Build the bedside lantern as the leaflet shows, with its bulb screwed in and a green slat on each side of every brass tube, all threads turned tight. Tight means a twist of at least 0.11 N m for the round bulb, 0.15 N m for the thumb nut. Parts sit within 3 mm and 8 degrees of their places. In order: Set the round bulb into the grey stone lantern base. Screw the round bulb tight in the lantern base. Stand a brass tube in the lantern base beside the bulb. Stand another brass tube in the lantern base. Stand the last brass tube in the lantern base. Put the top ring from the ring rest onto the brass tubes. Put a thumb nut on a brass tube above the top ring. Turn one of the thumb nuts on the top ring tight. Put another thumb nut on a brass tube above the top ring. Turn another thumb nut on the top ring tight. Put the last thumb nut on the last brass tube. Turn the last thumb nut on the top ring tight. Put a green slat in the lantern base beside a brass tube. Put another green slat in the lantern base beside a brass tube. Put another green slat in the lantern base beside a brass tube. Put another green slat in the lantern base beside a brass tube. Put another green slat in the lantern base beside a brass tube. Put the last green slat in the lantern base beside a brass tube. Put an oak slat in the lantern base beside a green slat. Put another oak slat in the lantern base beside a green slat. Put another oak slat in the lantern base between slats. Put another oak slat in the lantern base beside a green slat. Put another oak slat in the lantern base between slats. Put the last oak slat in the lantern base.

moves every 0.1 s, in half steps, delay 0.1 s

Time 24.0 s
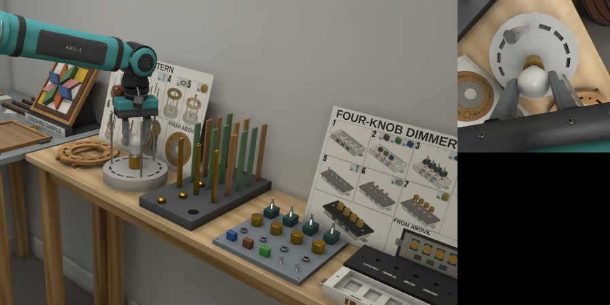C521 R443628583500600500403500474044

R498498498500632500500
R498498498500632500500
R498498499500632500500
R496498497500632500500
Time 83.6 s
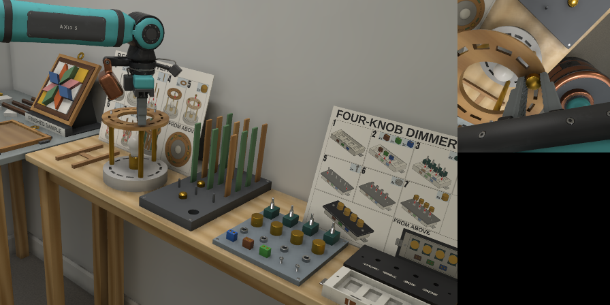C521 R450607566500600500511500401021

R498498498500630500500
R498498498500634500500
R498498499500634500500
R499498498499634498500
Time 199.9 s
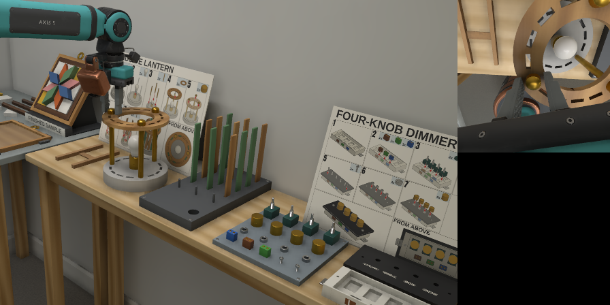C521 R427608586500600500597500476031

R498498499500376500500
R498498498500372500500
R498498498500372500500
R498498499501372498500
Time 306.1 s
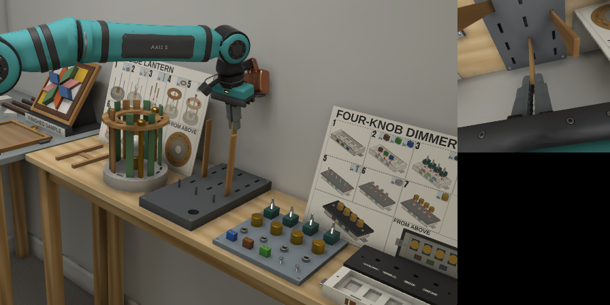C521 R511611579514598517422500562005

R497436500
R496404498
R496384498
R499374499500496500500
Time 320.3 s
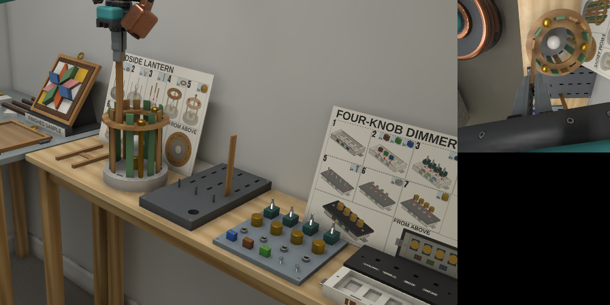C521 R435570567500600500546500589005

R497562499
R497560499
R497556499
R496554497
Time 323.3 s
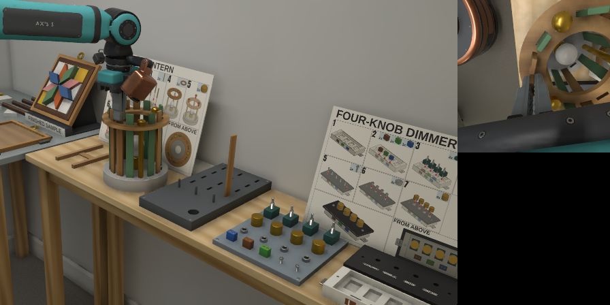C521 R435607567500600500546500589019

hold
R497492499
R497470499
R504446498500498500500
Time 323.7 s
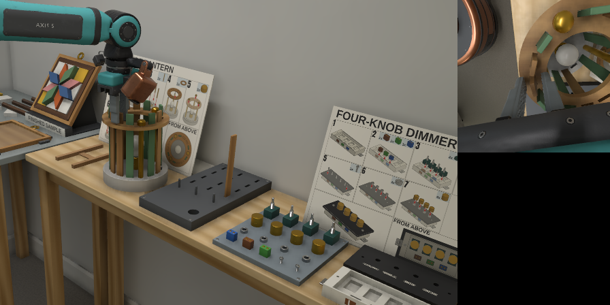C521 R435607567500600500546500589024

R526442493500484500500
R553454489500470500508
R574472484500458500500
R585482480500454500500
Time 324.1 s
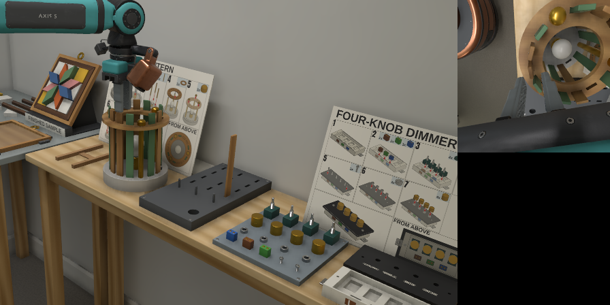C521 R441598566500600500536500593032

R586490479500452500500
R588492479499454498500
R588496478500454498500
R586496479500454498500
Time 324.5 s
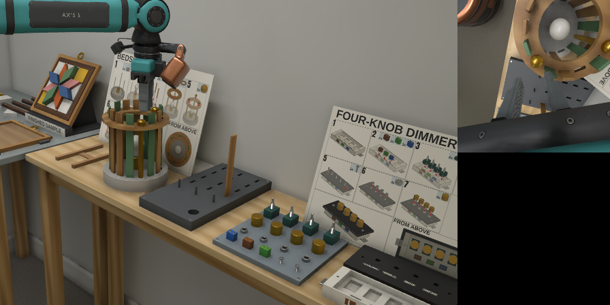C521 R457596563500600500507500600032

R585498479500454500500
R587498481500454500500
R587500481500454498500
R587502481500452498500
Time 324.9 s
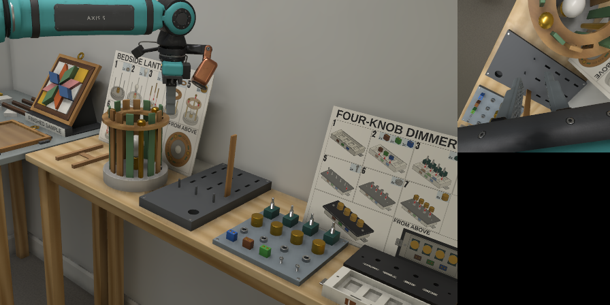C521 R473597559499600500479500598032

R586504479500452498500
R587504479500454500500
R587508480500454500500
R586510481500454500500
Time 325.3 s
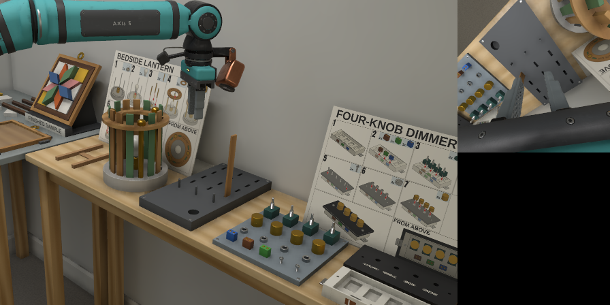C521 R489598556500600500452500587032

R584514481501454498500
R580520481501454498500
R565538484500460497500
R545554490499470499500
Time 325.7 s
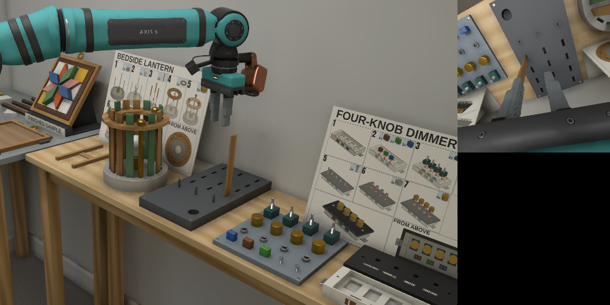C521 R504601553500600500429500570032

R521556494499482499500
R507546496
R499526498
R497510500
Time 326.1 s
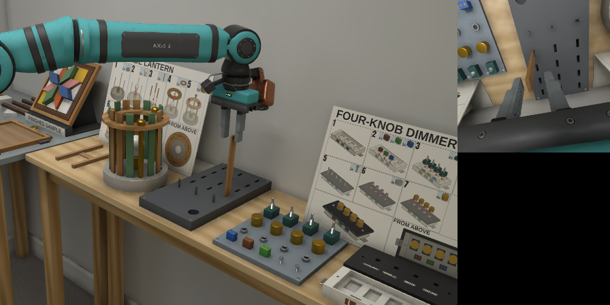C521 R508611552500600500422500562032

hold
hold
hold
R497496500500500500468
hold
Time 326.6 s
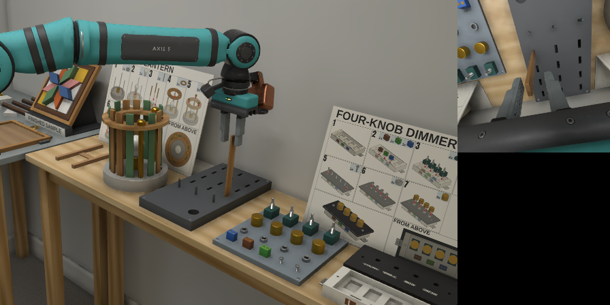C521 R508611552500600500422500562022

hold
hold
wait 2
R498492497
R498466497
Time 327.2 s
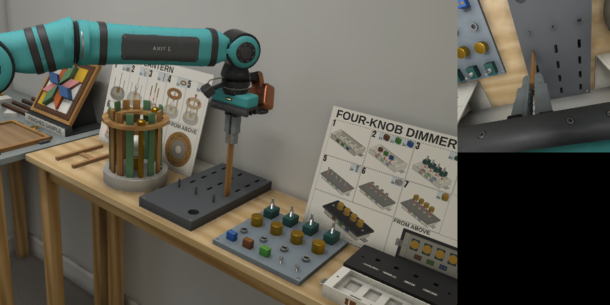C521 R508611552500600500422500562005

R497432500
R497396500
R497376500500498500500
R497366500500488500500
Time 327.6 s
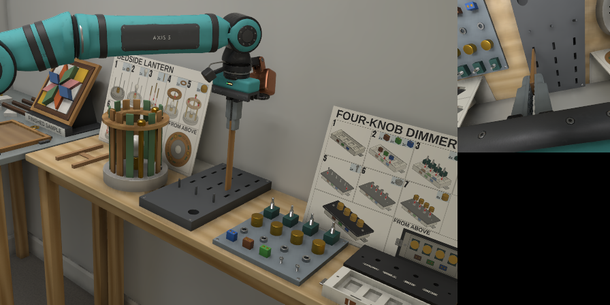C521 R508596552500600500421500562005

R497362500500478500500
R497362500500470500500
R493364500500468500500
R474380514500466500500
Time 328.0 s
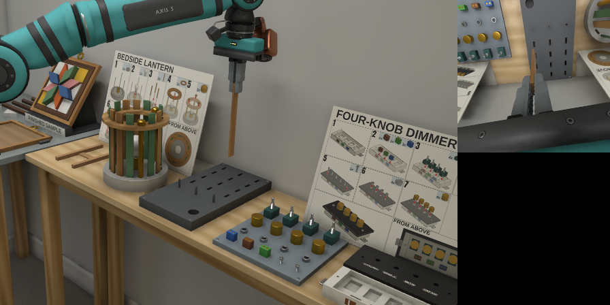C521 R508573552501600500413501549005

R449400531500466500500
R421430553498466501500
R401454567500466500500
R391474573501466502500
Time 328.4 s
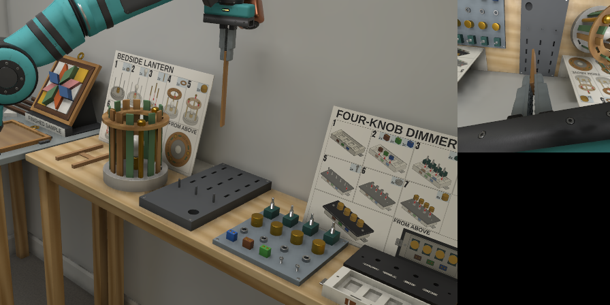C521 R497559560501600499405501530005

R385482576501468502500
R387488576500468502500
R387492576500468500500
R394494571502468500500
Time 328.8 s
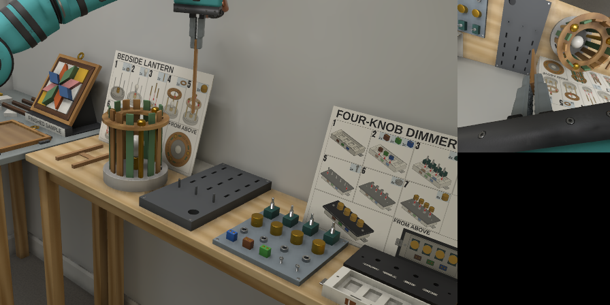C521 R478557573500600499401500510005

R404498562502472500500
R430504546502480500500
R454510528500488500500
R478508514500494502500
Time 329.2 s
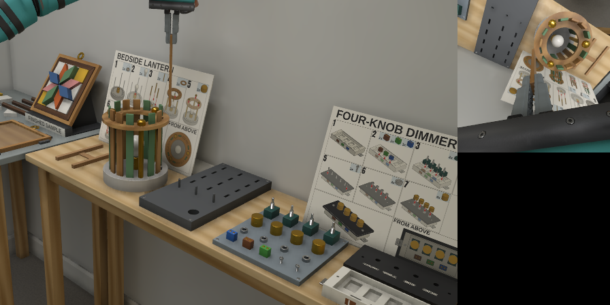C521 R464558583501600500400501496005

hold
R494498502
hold
hold
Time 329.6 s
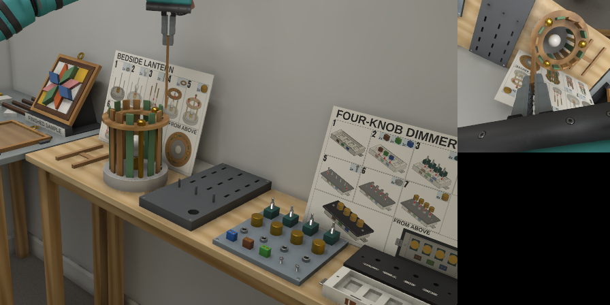C521 R463559583500600500400500495005

hold
hold
R492508498
R488518499
R484526499
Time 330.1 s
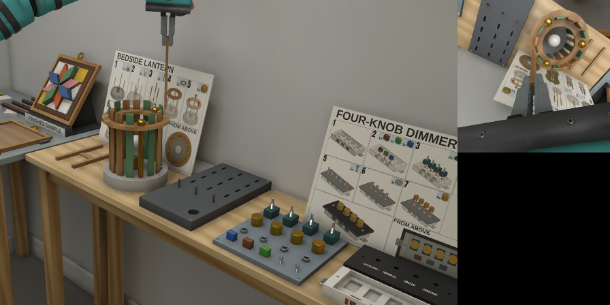C521 R463560583500600500400500495005

R486528499
R490526500
R494524500
R496520498
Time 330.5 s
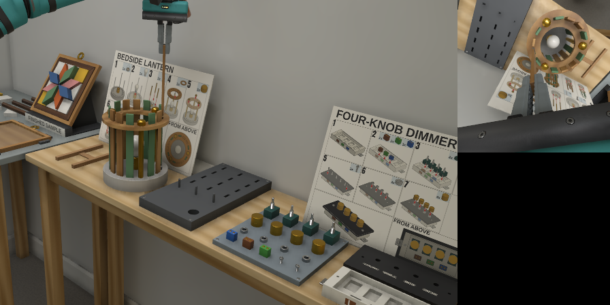C521 R461565584500600499400500495005

R496518498
R496512498
hold
hold
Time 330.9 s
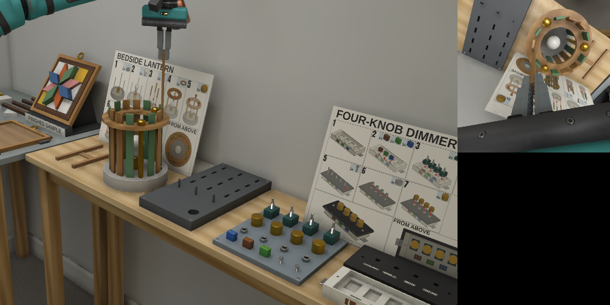C521 R461568583500600500400500495005

hold
R498522500
R498546500
R498562500
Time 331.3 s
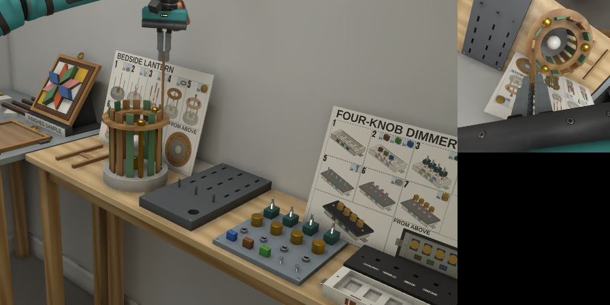C521 R461572583500600500400500495005

R496560500
R496556498
R496554498
R496554498
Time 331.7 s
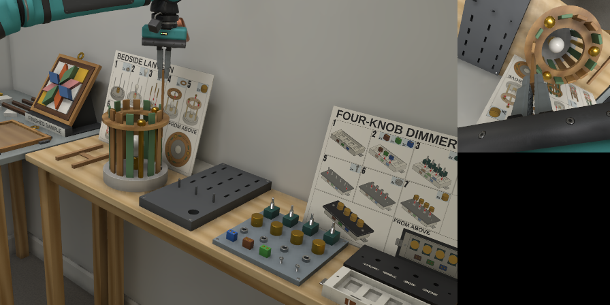C521 R461583583500600499400500495005

R496554500
R498554500
R498554500
R498548498
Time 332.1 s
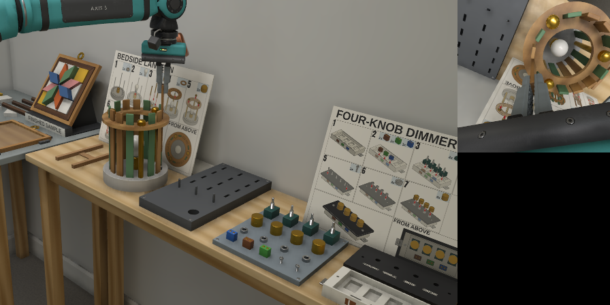C521 R461593583500600499400500495005

R496542498
R496536498
R498534500
R498534500
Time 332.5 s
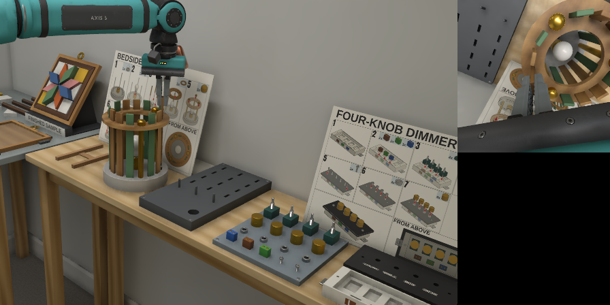C521 R461601583500600500400500495005

R498534500
R496522500
hold
hold
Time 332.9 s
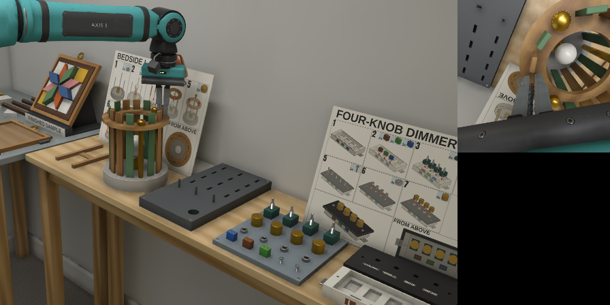C521 R461606583500600499400500495005

hold
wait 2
R498504498
R498510498500500500519
hold
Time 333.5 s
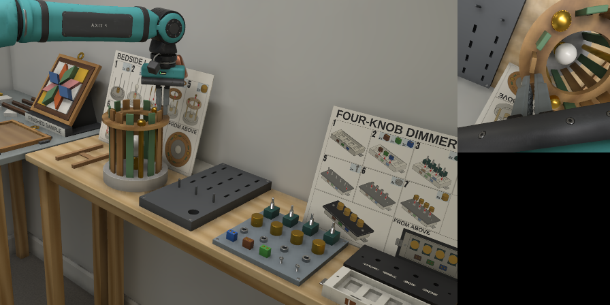C521 R461606583500600500400500495005

hold
R496498500
R496494500
R496476500
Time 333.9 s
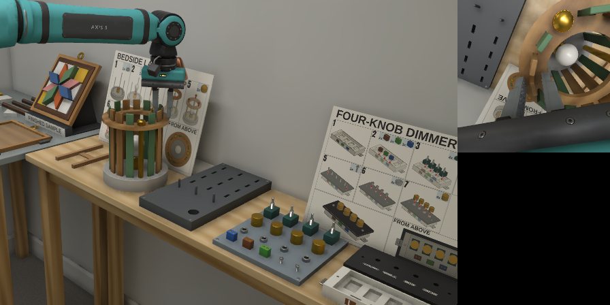C521 R461607583500600499400500495024

R496452500500502498500
R494420502500512498500
R488400503500522500500
R474390507500532500500
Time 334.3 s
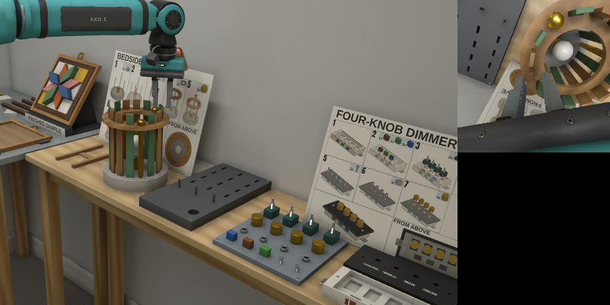C521 R460596584500600500400500501024

R456392513500538500500
R437402520500540500500
R421414526500542500500
R408430532500542500500
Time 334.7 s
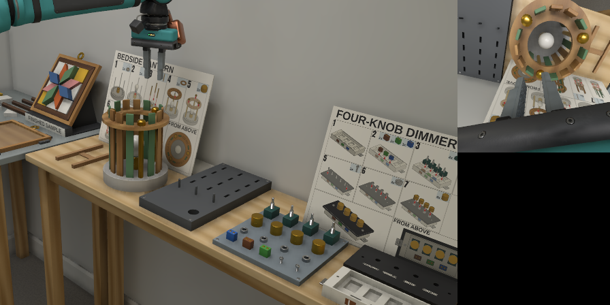C521 R451579587500600500403500525024

R401442534502540500500
R396456536502540499500
R392464537500540500500
R393476535501540502500
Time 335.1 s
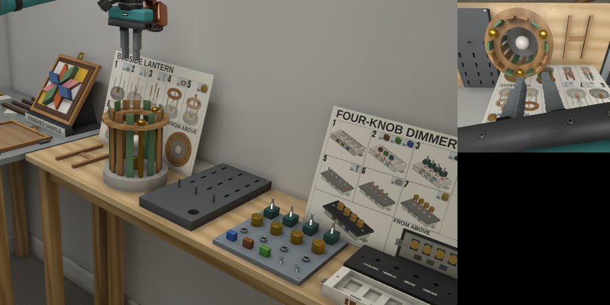C521 R431570594501600500414501551024

R401484532501536502500
R433490521501524502500
R465494510
hold
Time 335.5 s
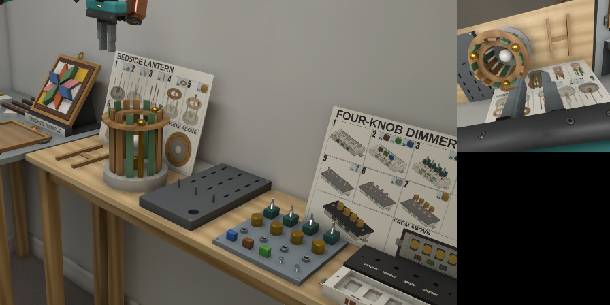C521 R421568598500600500422500562024

hold
hold
hold
hold
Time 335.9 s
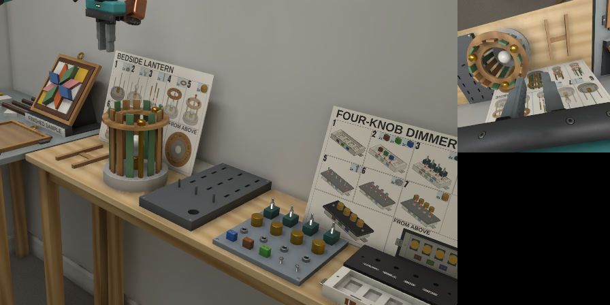C521 R421568598500600500422500562024

hold
hold
hold
hold
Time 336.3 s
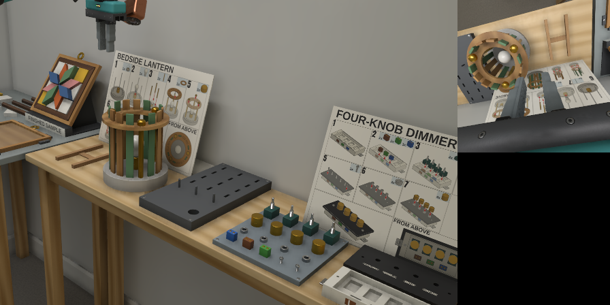C521 R421568598500600500422500562024

done
